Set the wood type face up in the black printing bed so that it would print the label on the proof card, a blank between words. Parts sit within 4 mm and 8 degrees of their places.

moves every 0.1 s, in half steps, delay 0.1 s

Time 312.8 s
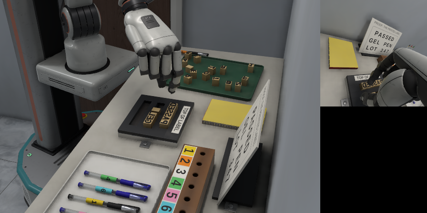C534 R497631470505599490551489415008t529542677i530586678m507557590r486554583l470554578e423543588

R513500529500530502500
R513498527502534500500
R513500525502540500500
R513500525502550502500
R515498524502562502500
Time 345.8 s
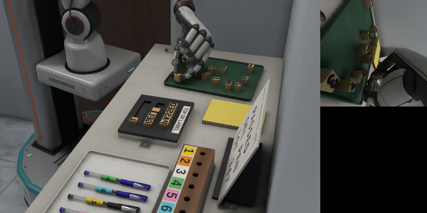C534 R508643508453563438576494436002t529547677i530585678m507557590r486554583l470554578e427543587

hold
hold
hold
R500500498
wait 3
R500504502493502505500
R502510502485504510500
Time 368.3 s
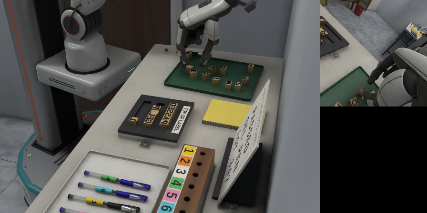C534 R518637516492600502400492504008t529543677i530588678m507557590r486554583l470554578e466557565

R496526502
R498528502
R498520500
R498514500
R498508500
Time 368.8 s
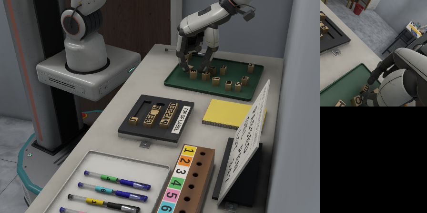C534 R518643516492600502400492505008t529543677i530588678m507557590r486554583l470554578e467558565

R498504500
R498502500
hold
hold
hold
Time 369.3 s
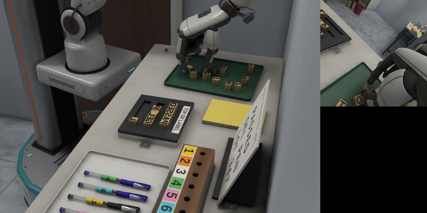C534 R518644516492600502400492505008t529543677i530588678m507557590r486554583l470554578e467558565

Rt499504500i500497500
hold
hold
Rt500502500i500498499
Rt500503500i499497499
Rt500504500i499496499
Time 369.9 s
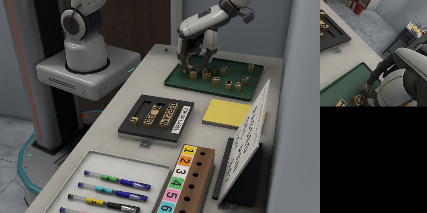C534 R518644516492600502400492505004t528546677i530585678m507557590r486554583l470554578e467558565

Rt500505500i499495499
Rt500505499
Rt502505499i500494499
hold
hold
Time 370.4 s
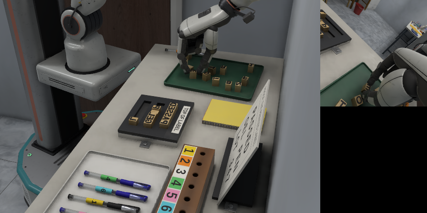C534 R518644516492600502400492505002t529547678i529585679m507557590r486554583l470554578e467558565

R498482500
R498464498500496500500
R495452494500478500500
R490452487500458500500
R483460476500438500500
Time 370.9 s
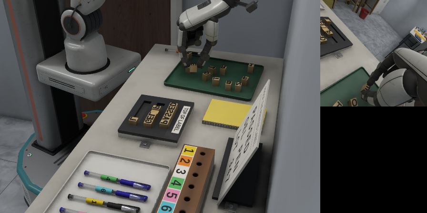C534 R518636515492600501401492494003t530547678i530584679m507557590r486554583l470554578e465557566

R478468464500422500500
R475478459498416500500
R475486459498416498500
R478490462498414498500
R478490464498416498500
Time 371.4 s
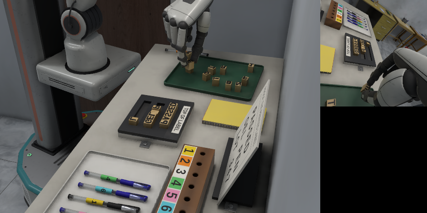C534 R512630504494600497432493427003t530547678i530584679m507557590r486554583l470554578e447547576

R478494464498418498500
R478496464498418498500
R478496468498420496500
R478498468500420496500
R478498468500432496500
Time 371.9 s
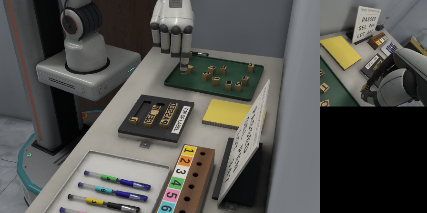C534 R507629494498600494503494400003t530547678i530584679m507557590r486554583l470554578e422543588

R480496470498448496500
R482496470498456496500
R482498468500462496500
R482500464500466498500
R482500464500470498500
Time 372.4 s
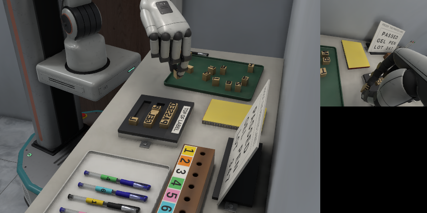C534 R503629486501600495548495412003t530547678i530584679m507557590r486554583l470554578e417543594

R480500464500470498500
R480502464500470498500
R480502462500468498500
R479504460500466498500
R479504460500464498500
